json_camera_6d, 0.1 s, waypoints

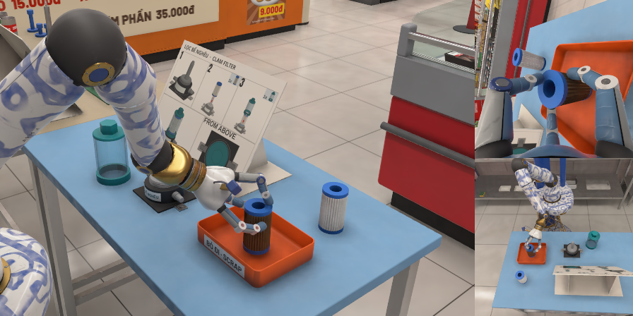R 45 106 1069, 80 45 40, -57 78 25, 48, tips 0 -26 143, 32 13 145, -33 13 146. Base. Camera 1498, 2 -88 -48
{"arm": {"position": [0.045, 0.106, 1.069], "rotation": [0.196, 0.426, -0.883, -0.569, 0.783, 0.251], "gripper": 0.048, "thumb": [0.000, -0.026, 0.143], "index": [0.032, 0.013, 0.145], "middle": [-0.033, 0.013, 0.146]}, "base": [0.000, 0.000, 0.000]}

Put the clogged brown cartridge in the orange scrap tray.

{"arm": {"position": [0.045, 0.112, 1.073], "rotation": [0.197, 0.426, -0.883, -0.568, 0.784, 0.251], "gripper": 0.033, "thumb": [0.000, -0.026, 0.143], "index": [0.029, 0.013, 0.145], "middle": [-0.030, 0.012, 0.145]}, "base": [0.000, 0.000, 0.000]}
